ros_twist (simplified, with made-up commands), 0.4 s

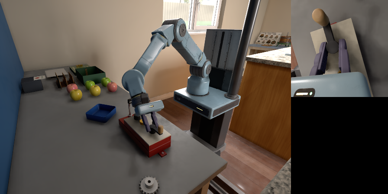R 670 282 879, 9 70 -71, 99 -13 0, 23. Camera 934 658 1214, -50 -76 -42, -83 55 -1

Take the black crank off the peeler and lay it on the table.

twist: {linear: {x: -0.003, y: 0.001, z: 0.021}, angular: {x: 0.00, y: 0.00, z: 0.00}}
gripper: {position: 0.013}
